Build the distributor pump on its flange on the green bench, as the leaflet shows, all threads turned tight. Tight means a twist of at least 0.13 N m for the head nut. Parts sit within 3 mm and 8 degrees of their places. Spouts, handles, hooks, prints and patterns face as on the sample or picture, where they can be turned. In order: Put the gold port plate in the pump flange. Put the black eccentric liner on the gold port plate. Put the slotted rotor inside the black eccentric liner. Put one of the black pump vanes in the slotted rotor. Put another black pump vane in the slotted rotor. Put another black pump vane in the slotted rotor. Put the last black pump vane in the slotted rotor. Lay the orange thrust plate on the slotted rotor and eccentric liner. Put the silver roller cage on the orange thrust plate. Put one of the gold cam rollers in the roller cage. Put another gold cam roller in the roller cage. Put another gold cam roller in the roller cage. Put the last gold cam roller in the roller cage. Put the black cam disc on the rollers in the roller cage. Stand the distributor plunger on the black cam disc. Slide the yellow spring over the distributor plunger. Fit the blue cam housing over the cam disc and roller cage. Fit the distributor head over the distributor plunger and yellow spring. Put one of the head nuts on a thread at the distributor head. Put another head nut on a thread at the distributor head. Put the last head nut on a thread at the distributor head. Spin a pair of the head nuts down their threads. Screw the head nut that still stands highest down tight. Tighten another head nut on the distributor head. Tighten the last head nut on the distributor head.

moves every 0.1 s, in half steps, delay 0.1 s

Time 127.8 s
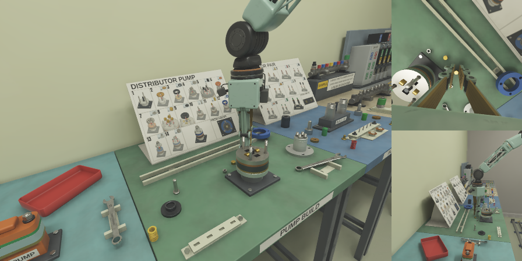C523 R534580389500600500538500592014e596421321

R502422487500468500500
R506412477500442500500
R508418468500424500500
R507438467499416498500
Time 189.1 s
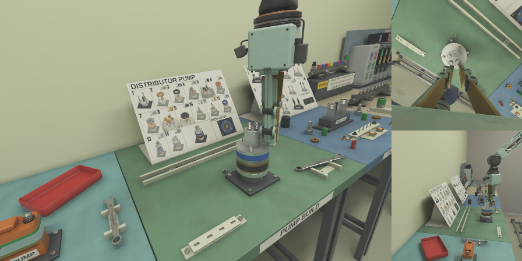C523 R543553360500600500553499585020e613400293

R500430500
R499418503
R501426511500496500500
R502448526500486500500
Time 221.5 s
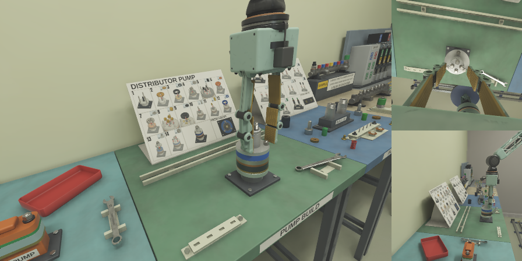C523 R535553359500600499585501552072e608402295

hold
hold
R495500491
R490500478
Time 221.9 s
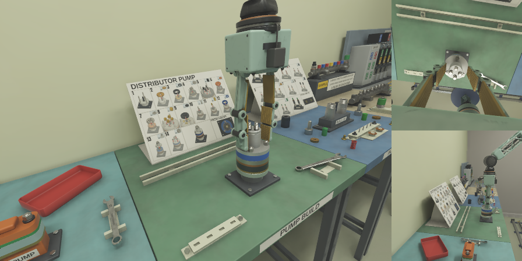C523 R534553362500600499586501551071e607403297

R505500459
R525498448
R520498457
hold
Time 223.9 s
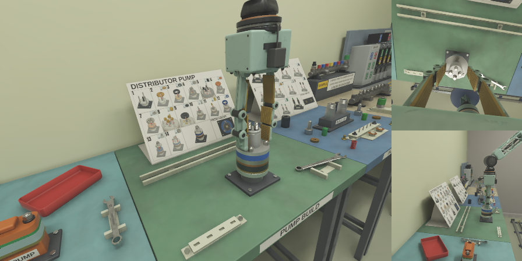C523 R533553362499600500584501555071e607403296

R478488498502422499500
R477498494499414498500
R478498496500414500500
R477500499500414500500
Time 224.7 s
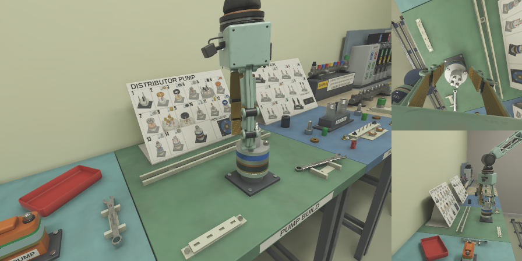C523 R525551361501600500487500599085e602405296

R498514501
hold
R500500500501500502500
hold
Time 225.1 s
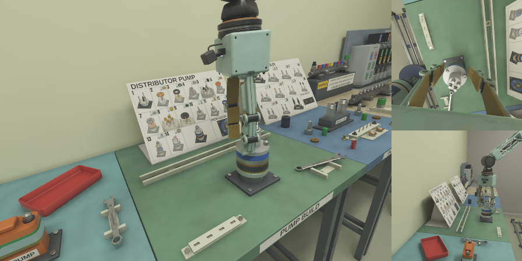C523 R524554361501600500481500598085e601406297

hold
R505500488
R513500482
R543498491
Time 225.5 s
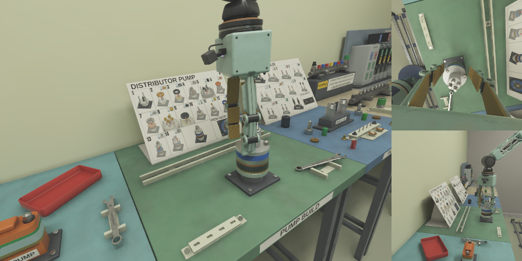C523 R525554360500600500481500598085e601406296

R566498510
R556498516
R515500515
R463500504
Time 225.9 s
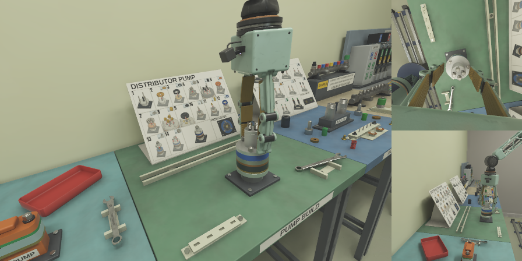C523 R534553361499600501480499598085e607402296

R434502487
R449502477
R490502481
R541498496
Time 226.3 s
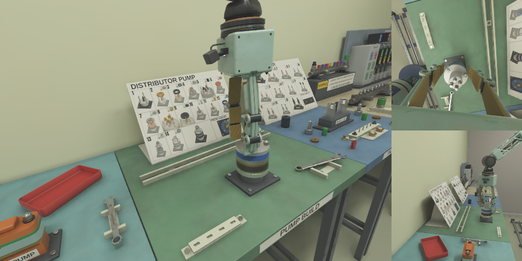C523 R525554360501600500481500598085e601406296

R569498511
R561498517
R517498516
R463500504
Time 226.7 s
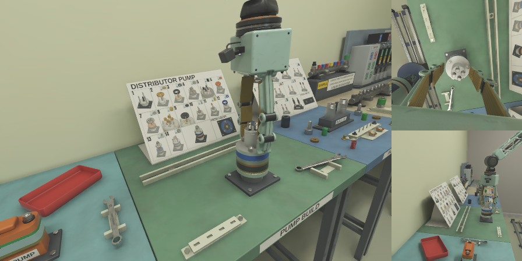C523 R534554361499600501480499598085e607403296

R434502487
R449502477
R491500480
R541498496
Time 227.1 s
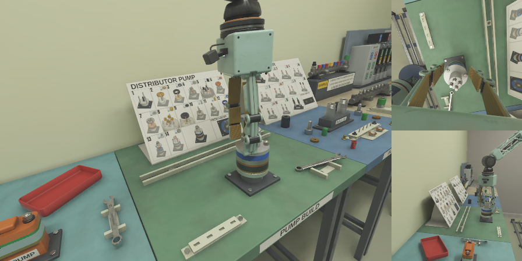C523 R525554360501600500481500598085e601406296

R570498513
R566498517
R519498515
R463500504
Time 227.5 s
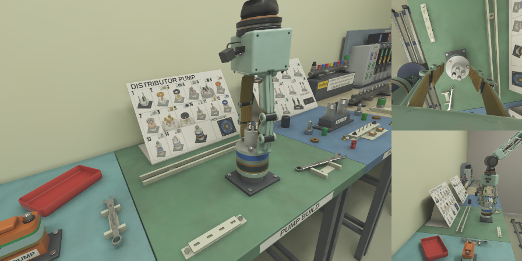C523 R534553361499600501480499598085e607403296

R435500489
R449502477
R491502480
R540500495
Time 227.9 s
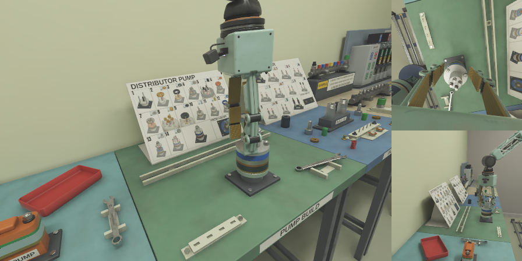C523 R525554360501600500481500598085e601406296

R570498513
R561498517
R519498515
R465502503
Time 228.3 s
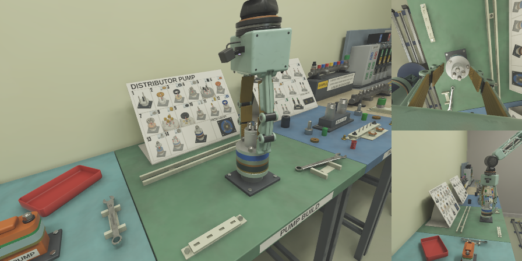C523 R534553361499600501480499598084e607403296

R435502489
R450500479
R491500480
R542498494
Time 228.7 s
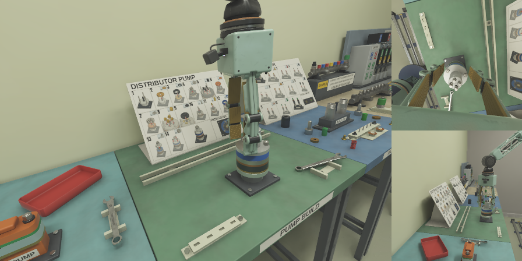C523 R525554360501600500481500598085e601406296

R569500511
R561500517
R517498516
R464500505
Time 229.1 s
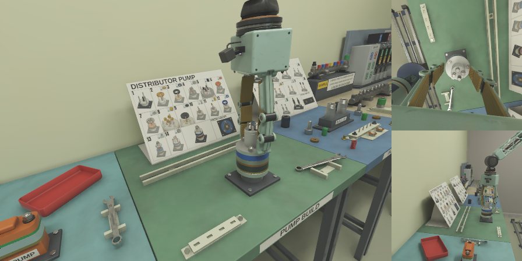C523 R534553361499600501480499598084e607402295

R437502488
R455502479
R500502482
R541498496
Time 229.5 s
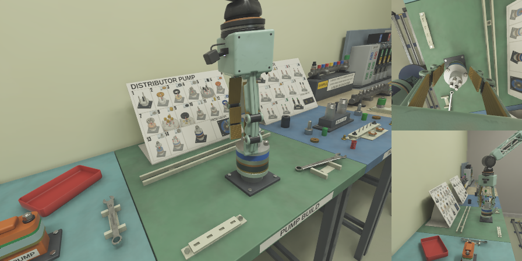C523 R525554360501600500481500598085e601406296

R561498508
R543498513
R509498513
R468500503
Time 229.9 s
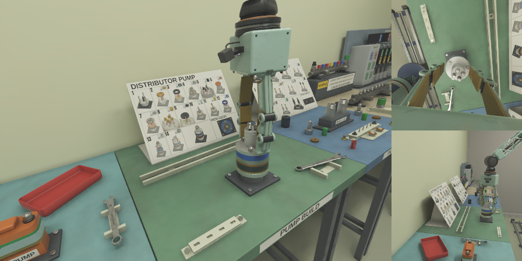C523 R533554361499600501480499598084e607403296

R445502491
R456500489
hold
hold
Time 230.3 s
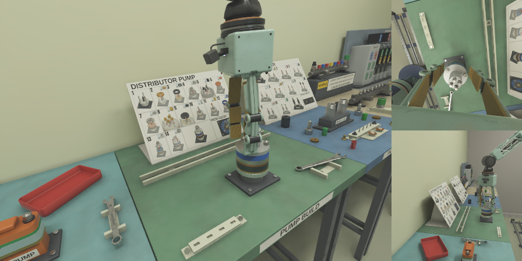C523 R525554360501600500481500598085e601406297

hold
hold
hold
R507500492
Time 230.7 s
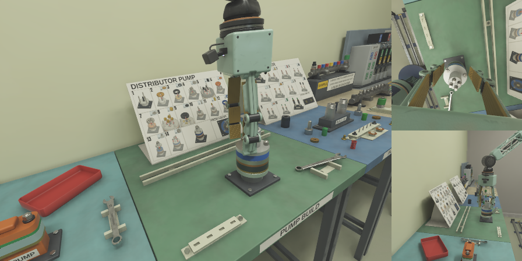C523 R525553361500600500481500598085e602406297

R517500484
R538500495
R557500506
R548500504
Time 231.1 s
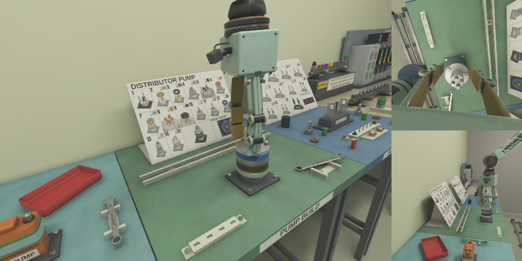C523 R528554360500600501480499598085e604404295

hold
R504500495
hold
hold
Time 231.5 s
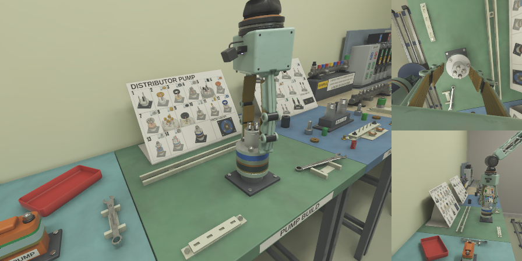C523 R534553361499600501481499598085e608402295

R493500504
R484500508
R461502503
R445502491
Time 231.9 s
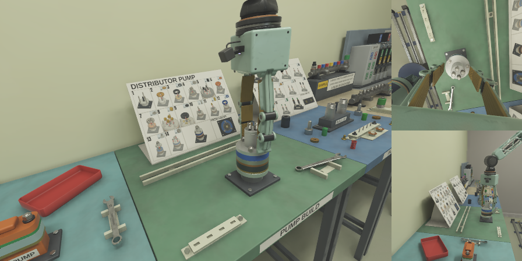C523 R533553362500600501481499598085e606403296

R461500482
R500500482
R538498495
R560500507
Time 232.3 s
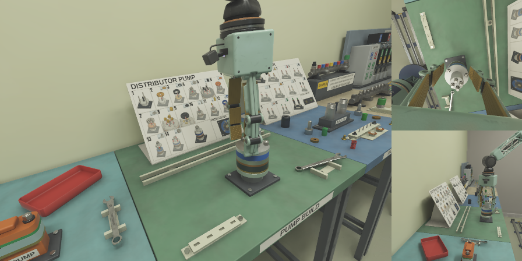C523 R526554359501600501481499598086e602405296

R552500504
hold
hold
hold
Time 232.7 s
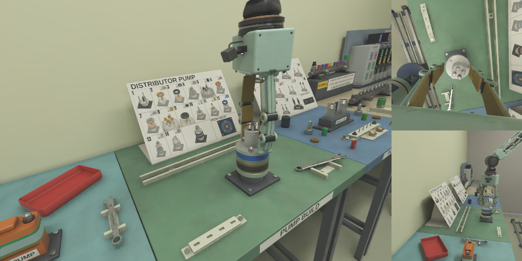C523 R534554361499600501480498598085e608402295

R495500503
R485502510
R461502503
R445502491
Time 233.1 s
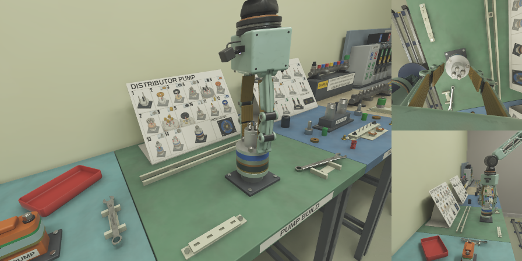C523 R533553362500600501481499598084e606403296

R463498481
R500500484
R538498495
R562500506
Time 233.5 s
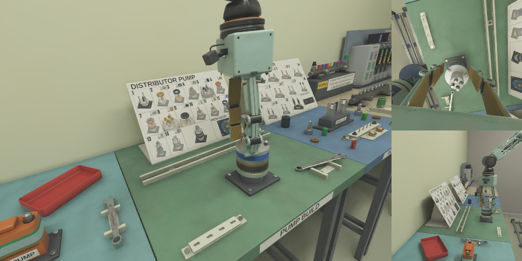C523 R526554359500600501480499598085e602405296

R556500504
hold
hold
hold
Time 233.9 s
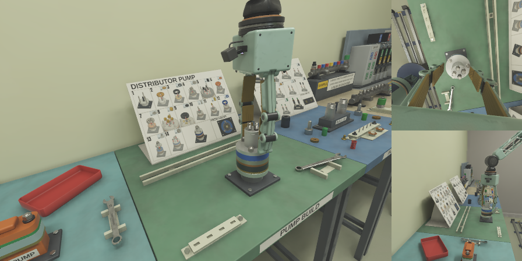C523 R534553361499600501480499598085e608402295

R497500504
R489500508
R462502502
R444502489
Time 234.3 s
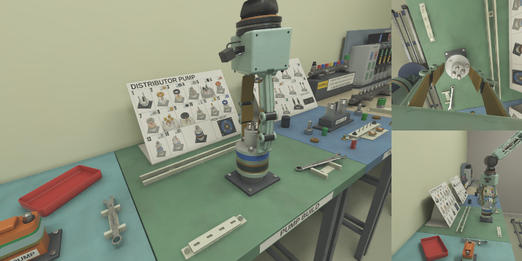C523 R533553362500600501481499598085e606403296

R464500483
R500500484
R538498495
R560500507
